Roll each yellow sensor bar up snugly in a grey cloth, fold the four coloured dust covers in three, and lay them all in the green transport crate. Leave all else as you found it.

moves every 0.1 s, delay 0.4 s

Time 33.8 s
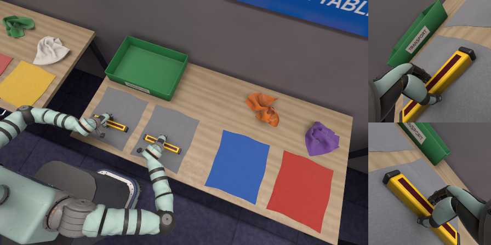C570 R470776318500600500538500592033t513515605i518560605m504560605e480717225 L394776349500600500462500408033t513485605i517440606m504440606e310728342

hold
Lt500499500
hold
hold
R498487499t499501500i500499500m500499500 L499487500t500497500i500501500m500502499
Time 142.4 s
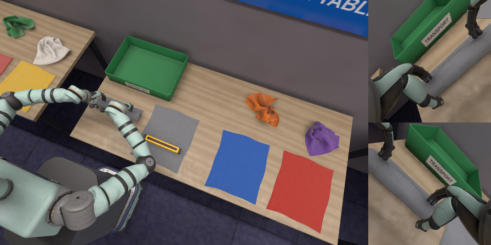C570 R420765358484597482537523590051t512508605i518571605m503571605e457731281 L382765374498597476463477410050t513492605i518429605m503429606e299716354

R500501499 L499501499500501500500
R500503499 L499503500499501500500
R499504499 L500504500
R499503500499500500500 L500504500
R500501500
R500500499
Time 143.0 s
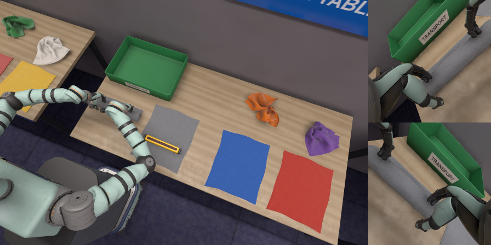C570 R420767357484596479537526589051t512508605i518571605m503571605e456731281 L381766373497596473463474411050t513492605i518429605m503429606e299716354

Rm500501500 Lm500499500
L500500499
hold
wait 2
R500500500m500502501
R501500501500501500500 L500500500m500498500
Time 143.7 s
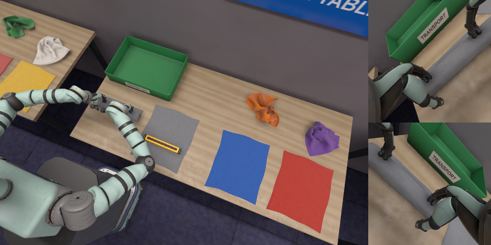C570 R420768357484596478537526589050t512508605i518571605m503570605e456731282 L381768373497596473463474411050t513492605i518429605m504430605e299717353

R502500502 L501500502500501501500
R502501503 L501500503m500498501
R502501504 L502500503500500500500
R502500504m500504501 L502500504
R502501504 L502500504m500497501
R501501504i500501500 L502500504i501500501
R501501504m500505501 L502501504
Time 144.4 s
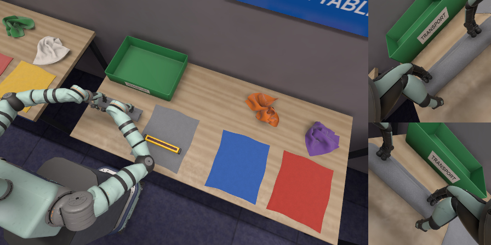C570 R420768359484596479538526589049t512508605i518570605m503569605e455731283 L382768374496596474462474411050t513492605i517430605m504430605e300717353

R501502503 L502501504m500496501
R501502503m500505501 L501502504i500500499
R501502503 L501502503
R501501503 L501502503m499497501
R501501503 L501502503
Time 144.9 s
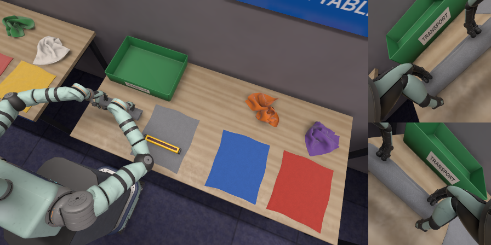C570 R422768361484596479538526589051t512508605i518571605m504571605e455730284 L383768377496596474462474411050t513492605i518429606m504430605e302717353

R502501503i500499500m500499500 L501503502
R502501503m500498499 L501502502
R501501503m500497499 L501502503
R501501503 L501502503m500501500
R501501503m500498500 L501501502
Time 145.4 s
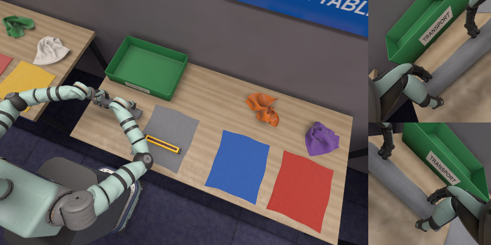C570 R422769363484596478538526589053t512508605i518571605m504574606e454730285 L384769379496596474462474411051t513492605i518429605m503427605e303717353

R500501502 L501501502m500502500
R500500502 L501501502
R500500501 L501501501m500502500
R500499500501500500500
hold
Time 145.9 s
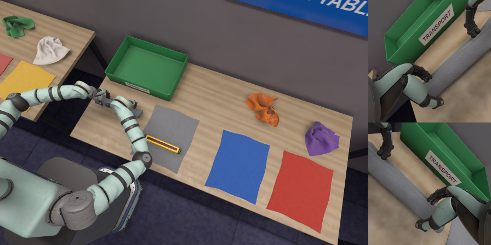C570 R423771366483596478538526589051t512507605i518570605m504571605e453730286 L385771382496596474462474411051t513492605i518429605m503428606e305717353

hold
R501499501 L500499501m501501500
R502499503 L501499503
R502497505 L502498505500499500500
R502496507 L502497507
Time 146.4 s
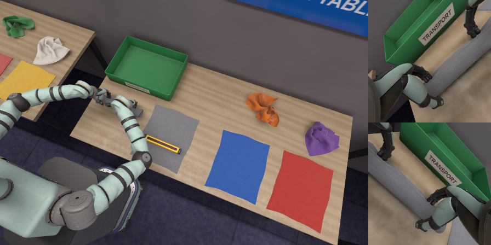C570 R424771366483596479538526589051t512507605i518570605m504571605e452730286 L385771382496596474462474411050t513492605i518429605m503429605e305718353

R503495507500499500500 L503494507
R503493506 L503492506m499500500
R501491504 L502491504
R500490501501500499500 L500490502501500499500
R500489499502500499500 L499489499502500499500
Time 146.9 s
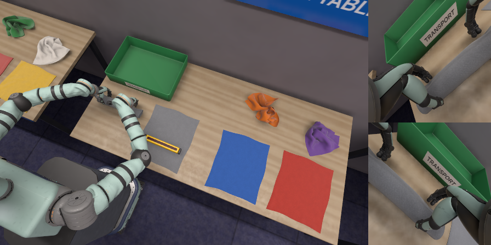C570 R425771370483596479537526589051t512507605i518570605m504571605e451728288 L387771386496596473463474411050t513492605i518429605m504430605e308717353

R499488498503500499500 L499489498503500499500
R499489498503500499500 L499489498504500499500
R500489498503500499500 L499489498504500498500
R499489497504500498500 L499489497504500498500
R498490495505500498500 L498490496504500498500
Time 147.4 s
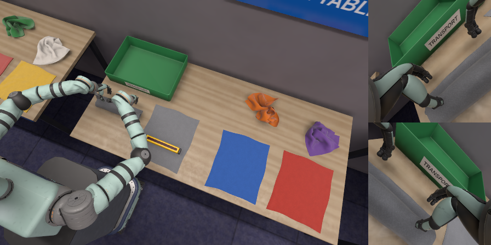C570 R426766371485597481537523590051t512507605i518570605m504571605e452726289 L387766387497597476463477410050t513492605i518429605m503430605e307715354

R497490494505500498500 L497490494505500498500
R497490493505500498500 L497491492505500498500
R497493493505500498500 L498493493504500498500
R498495495503500499500 L498494495503500499500
R499496497e503497500
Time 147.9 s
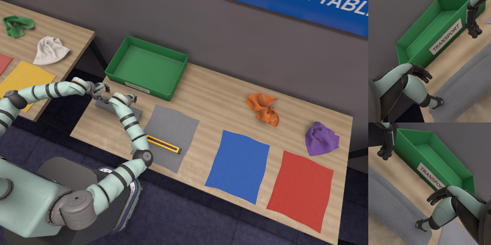C570 R425761370487599488538516591051t512507605i518570605m504571605e454727287 L387761386501599483462485409050t513492605i518429605m503430605e305714354

R499498498501500500500
R500499499 L500498499
hold
hold
hold
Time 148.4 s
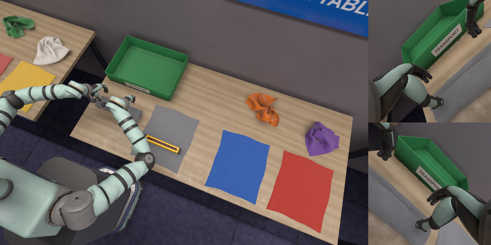C570 R424759368490599495538509592051t512507605i518570605m504571605e457727285 L386759384503599489462491408050t513492605i518429605m503430605e301714354

R498499497498500500500t500504500i500494500m500494500 L499500497499500500500t500495500i500506501m500505500
R497501495495500501500t500510500i500490500m500489500 L498502494497500501500t500490500
R497503493493501502500t500502500i500498500m500499500 L496504492494500503500t500490500m500505500
R496505491492501503500t501509499i500495499m500498499 L496505491492500503500t500496500i500505500m500505500
R496506490492500504500t500502500i500497500m500497500 L497505491492500503500i500503500m500503500
R496506491492500503500t500504500 L496505491492500503500t500496499i499505499m500503499
